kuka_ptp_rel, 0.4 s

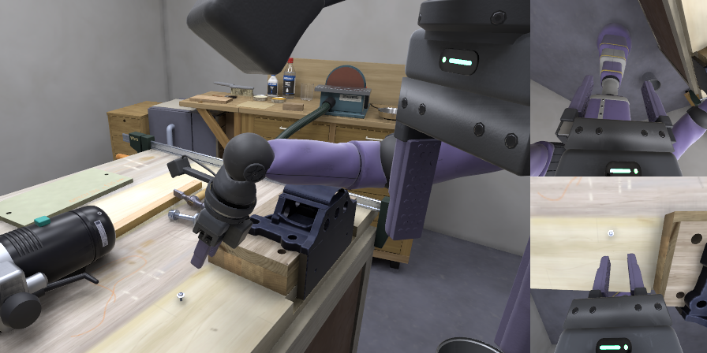R joints 35 50 -23 81 38 -82 45, 420 -377 992, 31 -24 -92, -61 -79 0, 24. L joints 103 11 -71 88 -80 112 -100, 328 -13 1221, 0 0 -100, 0 -100 0, 68. Torso joints 479. Camera 442 103 1313, -21 -90 -38, -98 21 3

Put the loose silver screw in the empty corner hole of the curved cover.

R: PTP_REL {A1 8.80, A2 -9.12, A3 -3.88, A4 -22.38, A5 -4.17, A6 10.42, A7 -7.77}
L: PTP_REL {A1 0.04, A2 -0.06, A3 0.03, A4 0.14, A5 0.06, A6 0.01, A7 0.20}
